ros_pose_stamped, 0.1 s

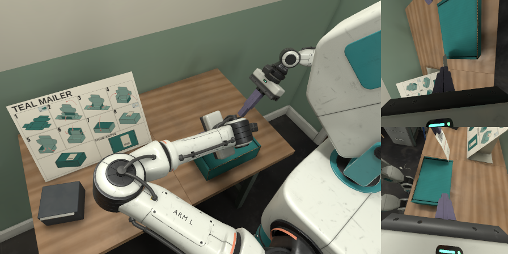R 463 -190 152, 11 56 -82, 98 -19 0, 0. L 449 46 200, 59 -11 -80, -79 15 -60, 0. Base. Camera 93 413 890, 46 -42 -78, -63 -77 4
right_pose: {position: {x: 0.4635, y: -0.1897, z: 0.1520}, orientation: {x: -0.736, y: -0.607, z: -0.230, w: 0.191}}
right_gripper: {position: 0.0000}
left_pose: {position: {x: 0.4493, y: 0.0462, z: 0.2004}, orientation: {x: -0.606, y: 0.730, z: -0.240, w: 0.203}}
left_gripper: {position: 0.0001}
base: {forward: 0.0000, left: 0.0000, turn_left: 0.000}

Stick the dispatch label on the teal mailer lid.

right_pose: {position: {x: 0.4635, y: -0.1899, z: 0.1520}, orientation: {x: -0.736, y: -0.607, z: -0.231, w: 0.191}}
right_gripper: {position: 0.0002}
left_pose: {position: {x: 0.4343, y: -0.0050, z: 0.1970}, orientation: {x: -0.602, y: 0.724, z: -0.259, w: 0.216}}
